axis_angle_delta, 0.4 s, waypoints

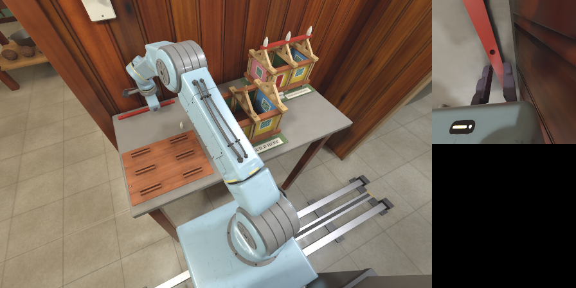R 715 141 10, 17 0 -99, 99 2 17, 21. Base. Camera 6 154 611, 53 -24 -81, -42 -91 0

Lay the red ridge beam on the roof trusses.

position: 0.0 0.0 0.0; rotation: 0.17 -0.92 0.36 0.1; gripper: 0.0
base: 0.0 0.0 0.0
